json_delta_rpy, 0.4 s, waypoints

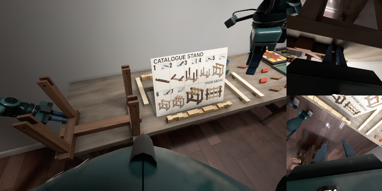R 438 -353 1129, -13 -22 -97, 86 -52 0, 51. L 428 397 823, 18 -68 -72, 97 25 0, 14. Base. Head 0 48. Camera 108 0 1351, 67 0 -74, 0 -100 0

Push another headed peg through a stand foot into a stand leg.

{"right": {"position": {"x": 0.0, "y": -0.2, "z": -0.1}, "grip": 0.32}, "left": {"position": {"x": 0.1, "y": -1.2, "z": -0.2}, "rotation": {"roll": -0.5, "pitch": 0.0, "yaw": 0.0}, "grip": 0.24}, "base": {"forward": 0.1, "left": -0.2, "turn_left": 0.0}, "head": {"pan": -0.1, "tilt": -0.1}}
